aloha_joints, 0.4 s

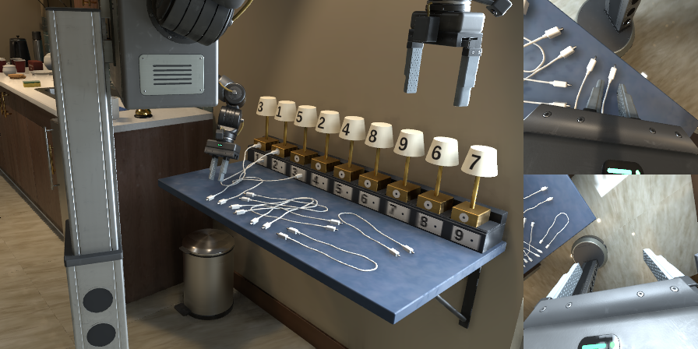R joints -23 133 22 119 -62 30 144, 418 -434 491, 0 0 -100, 0 -100 0, 110. L joints 37 62 -73 93 -69 1 -23, 287 399 70, -32 -32 -89, -70 71 0, 25. Torso joints 924. Base. Camera -110 -1039 604, 34 88 -33, 94 -35 3
[0.637, 1.076, -1.271, 1.622, -1.205, 0.013, -0.394, 0.23, -0.395, 2.324, 0.377, 2.078, -1.088, 0.522, 2.505, 1.00, 0.924, 0.000, 0.000, 0.000]

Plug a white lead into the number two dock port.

[0.623, 1.046, -1.288, 1.612, -1.196, -0.016, -0.424, 0.23, -0.395, 2.324, 0.377, 2.078, -1.088, 0.522, 2.505, 1.00, 0.924, 0.000, 0.000, 0.000]
